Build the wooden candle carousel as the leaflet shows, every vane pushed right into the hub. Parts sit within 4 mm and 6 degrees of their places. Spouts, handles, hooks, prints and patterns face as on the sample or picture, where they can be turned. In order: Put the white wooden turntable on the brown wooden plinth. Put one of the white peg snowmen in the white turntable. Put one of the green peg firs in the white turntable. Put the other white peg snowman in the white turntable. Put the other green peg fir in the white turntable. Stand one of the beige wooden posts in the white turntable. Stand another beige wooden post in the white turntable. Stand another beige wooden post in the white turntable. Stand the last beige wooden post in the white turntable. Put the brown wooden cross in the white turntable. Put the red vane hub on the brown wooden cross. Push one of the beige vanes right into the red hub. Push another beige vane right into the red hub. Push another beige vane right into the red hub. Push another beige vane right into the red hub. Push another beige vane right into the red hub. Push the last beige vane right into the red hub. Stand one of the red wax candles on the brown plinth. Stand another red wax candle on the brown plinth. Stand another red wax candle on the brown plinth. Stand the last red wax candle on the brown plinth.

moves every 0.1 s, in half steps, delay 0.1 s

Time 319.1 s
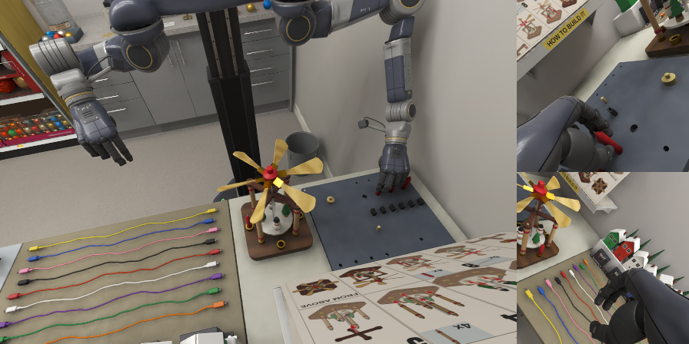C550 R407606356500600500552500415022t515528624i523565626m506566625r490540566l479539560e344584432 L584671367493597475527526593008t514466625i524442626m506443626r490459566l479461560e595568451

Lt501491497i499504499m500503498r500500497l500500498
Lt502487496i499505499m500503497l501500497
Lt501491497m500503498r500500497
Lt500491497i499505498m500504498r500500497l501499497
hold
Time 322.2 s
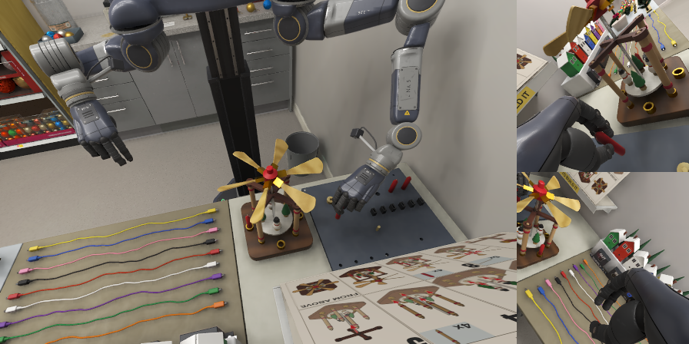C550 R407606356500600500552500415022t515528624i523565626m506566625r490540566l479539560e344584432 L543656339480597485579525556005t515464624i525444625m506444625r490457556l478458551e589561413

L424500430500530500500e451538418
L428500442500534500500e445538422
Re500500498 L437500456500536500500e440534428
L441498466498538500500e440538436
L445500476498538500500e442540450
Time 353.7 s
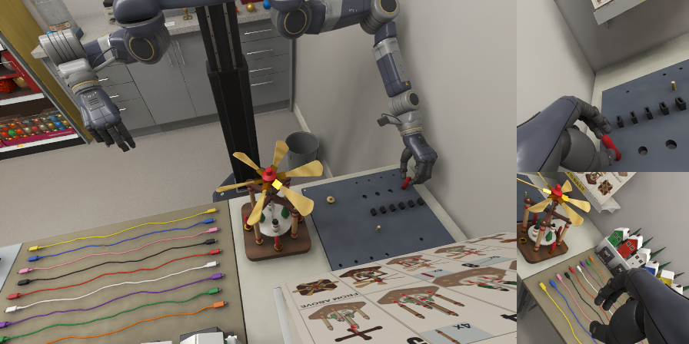C550 R404606368500600500552500415022t515528624i523565626m506566625r490540566l479539560e342584444 L606668372488594467460526588021t515471625i523435626m507436625r490459566l479461560e590581473

hold
Lt500494500i500505500m500504500
Li500506500m500505500
Lt500494500i500507500m500505500
Lt500494500i500507500m500505500
Lt500496499i500507499m500505500
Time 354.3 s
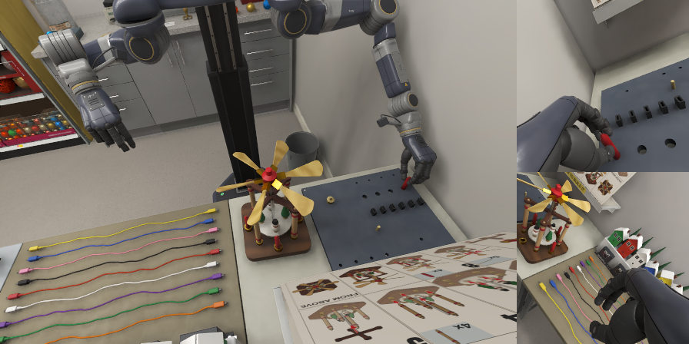C550 R404606368500600500552500415022t515528624i523565626m506566625r490540566l479539560e342584444 L606669372488594467460526588010t515466625i524441626m507440625r490459566l479461560e590582473

Lt500499499i500501499m500503500
Lt501493497i499504498m499502498
Lt502487496i499505498m499503498r500500497l500500498
Lt502483495i499507498m499505497
Lt502485496l501500497
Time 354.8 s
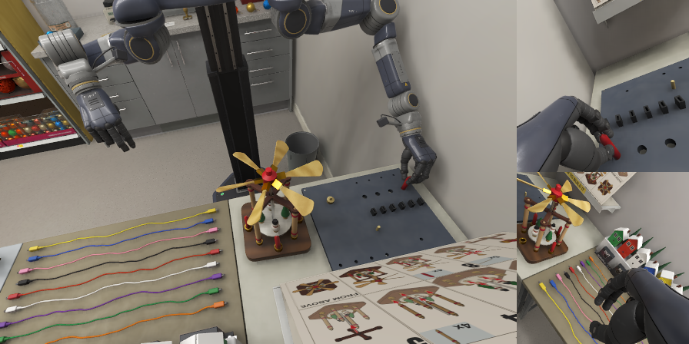C550 R404606368500600500552500415022t515528624i523565626m506566625r490540566l479539560e342584444 L606669372488594468460526588006t515464624i524444625m506442625r490459565l479461559e590582473

Lt501487496i498507498m500506497r500500497
Ll501500497
Lr500500497
L500496500
L500486500r499500497l500500498
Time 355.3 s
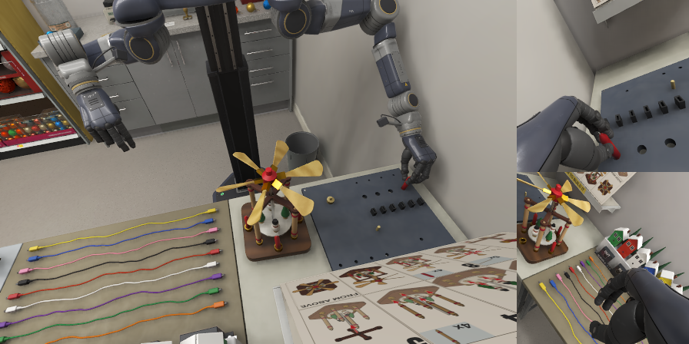C550 R404606368500600500552500415022t515528624i523565626m506566625r490540566l479539560e342584444 L606669372488594468460525588005t515463624i524444626m506442625r491460560l480461555e590581473

L498474502
L492462502500496500500
L480456501500492500500r500499498l500499498
L450458500500486500500
L420466499502482500500e493502524
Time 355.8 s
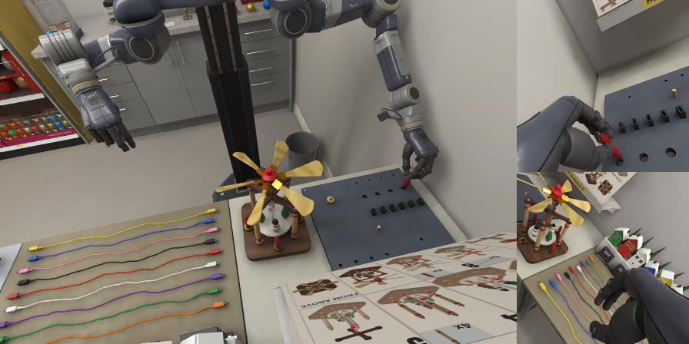C550 R404606368500600500552500415022t515528624i523565626m506566625r490540566l479539560e342584444 L604661372489594467458525587005t515463624i524444626m506442625r490460558l479460553e590575474

L398474497502482500500e494516514
L392480495500482500500r500498499l500499499e494536504
L390486496502484500500
L390488498502484500500
L390492500502488500500e493568468
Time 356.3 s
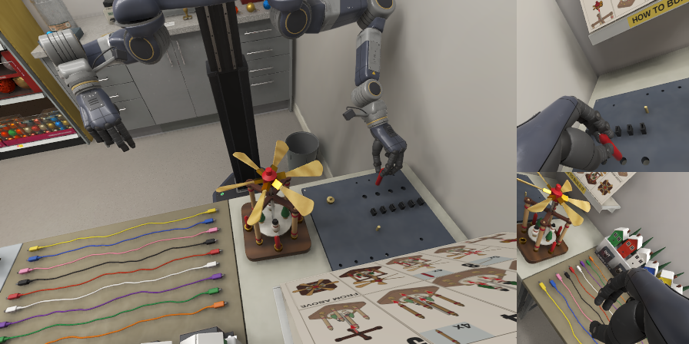C550 R404606368500600500552500415022t515528624i523565626m506566625r490540566l479539560e342584444 L578655371495594467444524579005t515463624i524444626m506442625r490458556l478459551e589582477

L392492499502490500500e494564452
L390494500502494500500e490566440
L390496500502494500500e482574431
L392498499504492500500e469584419
L390500500502490500500e455590407
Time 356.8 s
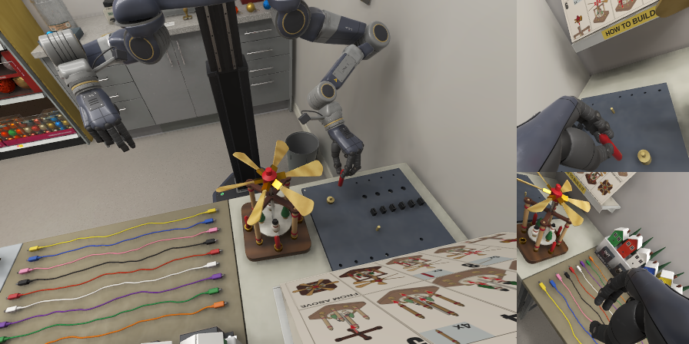C550 R404606368500600500552500415022t515528624i523565626m506566625r490540566l479539560e342584444 L545653370498595468436523574005t515463624i524445626m506442625r490457556l478459551e584606460

L390500498502484500500e431598400
L392502497502478500500e403602401
L392506499502472500500e375600414
L396506503502472500500e350598447
L418506509502476498500e365576484
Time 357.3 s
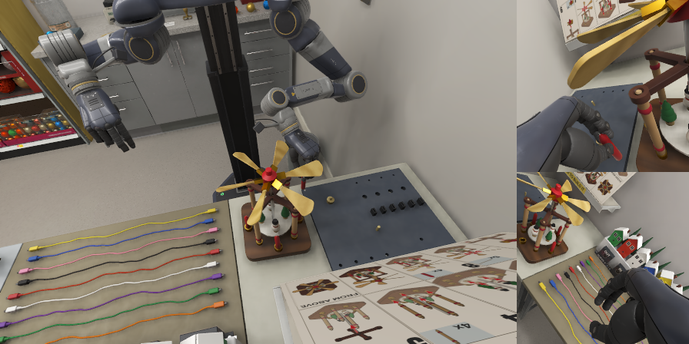C550 R404606368500600500552500415022t515528624i523565626m506566625r490540566l479539560e342584444 L519653369502595470425522562005t515463624i524445626m506442625r490457556l478459551e564628439

L446506510502484500500e404544499
L460502505500488500500e430526498
L464502503500488500500t500488496i498507497e438518494
L460500503500488502500e432518502
L462500499500488502500e426518512
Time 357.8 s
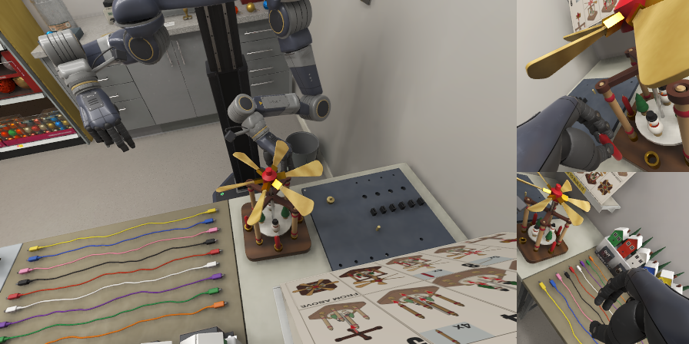C550 R404606368500600500552500415022t515528624i523565626m506566625r490540566l479539560e342584444 L503654370508596472416521549005t515463624i524445626m506442625r490457556l478459551e537640436

L472500497498488500500e430514516
L480502497500488500500e438508516
L484502495500486500500e444504512
L484502495500486500500e444502508
L484506493500488500500e450500504
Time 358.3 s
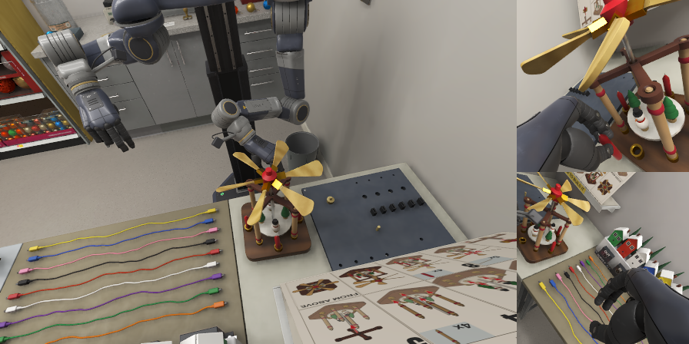C550 R404606368500600500552500415022t515528624i523565626m506566625r490540566l479539560e342584444 L495655369512596474410521537005t514463624i523445625m506442625r490457556l478459551e516644440

L491508482500488500500e464498493
L499508474500490502500
L503508470500494502500
L505506476
L504502488
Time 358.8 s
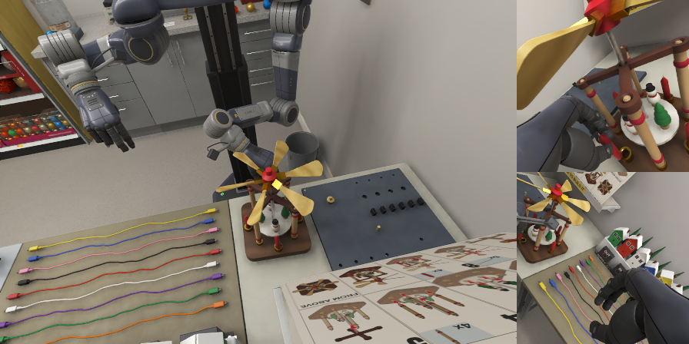C550 R404606368500600500552500415022t515528624i523565626m506566625r490540566l479539560e342584444 L493657363513596476407520530005t514463624i523445625m506442625r490457556l478459551e510643436

hold
hold
hold
hold
hold
L504500504
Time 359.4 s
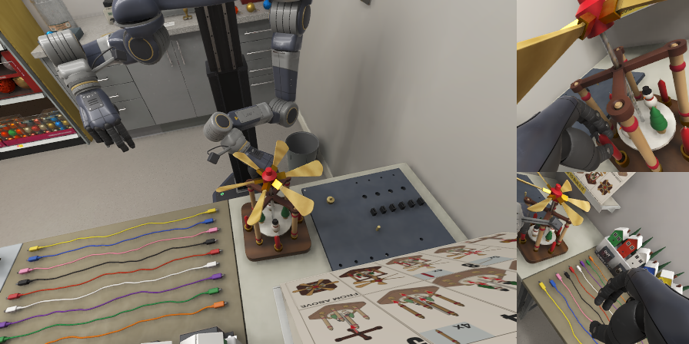C550 R404606368500600500552500415022t515528624i523565626m506566625r490540566l479539560e342584444 L493658362513596476407520530005t514463624i523445625m506442625r490457556l478459551e510642436

hold
hold
hold
L500502500
L500504498500500502500
L500504500
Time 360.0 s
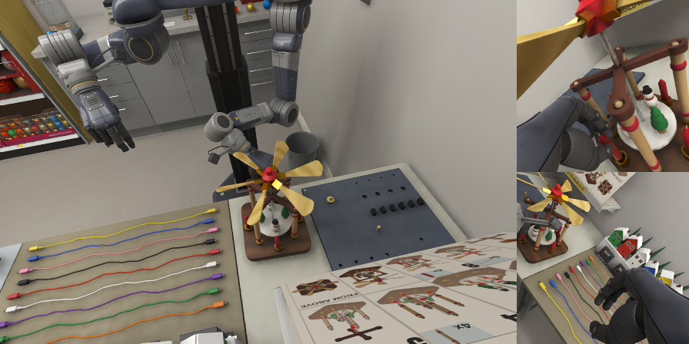C550 R404606368500600500552500415022t515528624i523565626m506566625r490540566l479539560e342584444 L493658362513596476407520530005t514463624i523445625m506442625r490457556l478459551e510643436

L502506502
L502508502
L502508502
hold
hold
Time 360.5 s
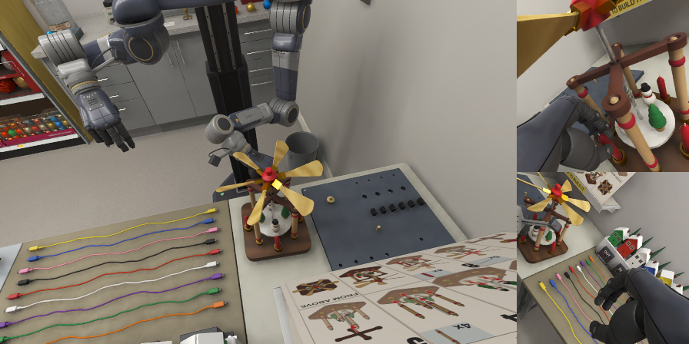C550 R404606368500600500552500415022t515528624i523565626m506566625r490540566l479539560e342584444 L493660361512596476407519530005t514463624i523445625m506442625r490457556l478459551e511643437

L500504502t501485495m500508497
L500506502t501482493i499508497m500509496
L502510502i498509497
L502514502
L502516504
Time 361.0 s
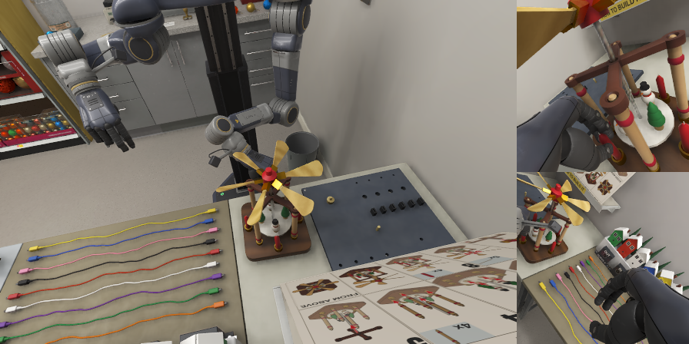C550 R404606368500600500552500415022t515528624i523565626m506566625r490540566l479539560e342584444 L493661361512596476407520530004t514463624i524445626m506442625r490457556l478459551e511643437

L502518504
L502518502
L502514502
hold
hold
L502504502t501491497i499505498m500505498
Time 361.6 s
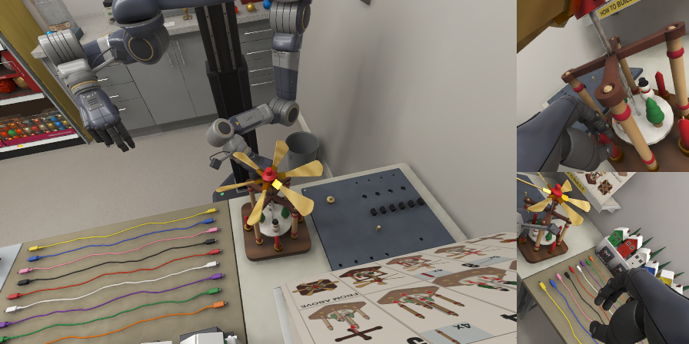C550 R404606368500600500552500415022t515528624i523565626m506566625r490540566l479539560e342584444 L493663361513596476407520530004t514462624i523445626m506442625r490457556l478459551e511643438

L502500500t500501500i500501500m500501500
Lt500501500i500498500m500499500
Lt500502500i500497500m500497500
Lt500503500i500496500m500496500
R504498502 L502498502t500506500i500491500m500493500r500501502l500501501
R516496499e499510478 L502486502t501506500m500494500r500503503l500502505
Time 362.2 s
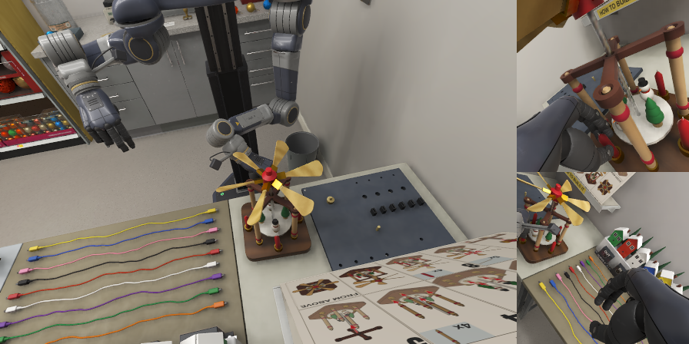C550 R404606368500600500552500415022t515528624i523565626m506566625r490540566l479539560e342584443 L493663361512596476407519530012t514466624i524441626m506438625r490457556l478459551e511643438

R532496497e501516454 L502476504t501504500i500495500m500498500r500502506
R556494488500502500500e498494426 L500470510r500501504
R578492483500504500500e497462404 L499470518
R578492485 L497474530500498500500r500500502l501500502e492502512
R566492488 L497476542500496500500e477504533
